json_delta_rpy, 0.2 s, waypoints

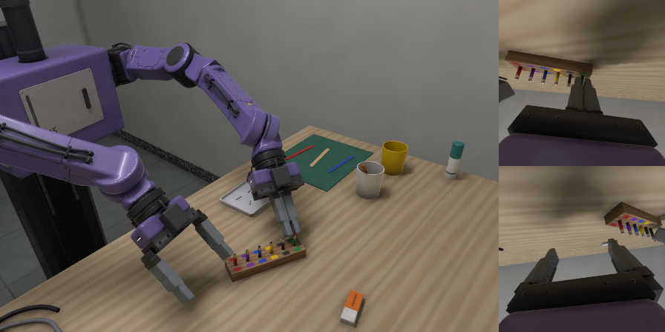R 715 -192 70, 74 0 -67, 0 100 0, 94. L 776 -8 47, 57 -44 -69, 61 79 0, 5. Camera 1020 -508 521, -47 72 -51, 85 53 -5

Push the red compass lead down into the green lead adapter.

{"right": {"position": {"x": 0.0, "y": 0.2, "z": 0.1}}, "left": {"position": {"x": 0.2, "y": -0.1, "z": 2.3}, "grip": 0.17}}
